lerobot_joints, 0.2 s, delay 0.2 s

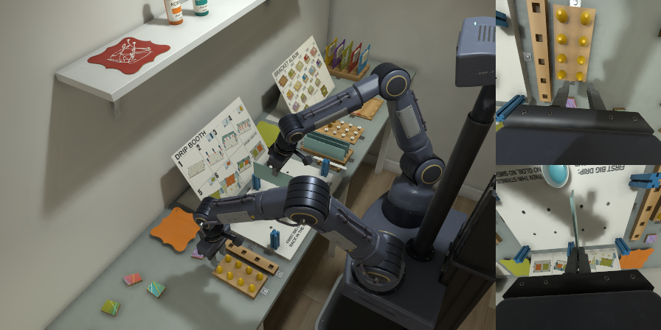R joints -41 38 -2 85 -28 61 51, 480 46 179, 26 0 -97, 0 100 0, 2. L joints 11 31 -9 85 -17 60 -11, 496 382 82, 0 0 -100, 0 100 0, 34. Torso joints 470. Base. Camera 12 834 1097, 43 -58 -69, -83 -55 -6
{"right_j1.pos": -40.8, "right_j2.pos": 37.6, "right_j3.pos": -1.7, "right_j4.pos": 85.4, "right_j5.pos": -27.7, "right_j6.pos": 60.7, "right_j7.pos": 51.4, "right_grip.pos": 2, "left_j1.pos": 10.8, "left_j2.pos": 30.6, "left_j3.pos": -9.1, "left_j4.pos": 84.6, "left_j5.pos": -16.5, "left_j6.pos": 59.7, "left_j7.pos": -10.5, "left_grip.pos": 31, "t1.pos": 470.5, "forward.pos": 0.0, "left.pos": 0.0, "turn_left.pos": 0.0}

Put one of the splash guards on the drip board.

{"right_j1.pos": -47.4, "right_j2.pos": 51.4, "right_j3.pos": -0.4, "right_j4.pos": 66.8, "right_j5.pos": -26.3, "right_j6.pos": 68.0, "right_j7.pos": 55.8, "right_grip.pos": 0, "left_j1.pos": 13.2, "left_j2.pos": 33.2, "left_j3.pos": -7.7, "left_j4.pos": 85.2, "left_j5.pos": -17.7, "left_j6.pos": 55.8, "left_j7.pos": -10.0, "left_grip.pos": 31, "t1.pos": 469.9, "forward.pos": 0.1, "left.pos": -0.1, "turn_left.pos": 0.0}
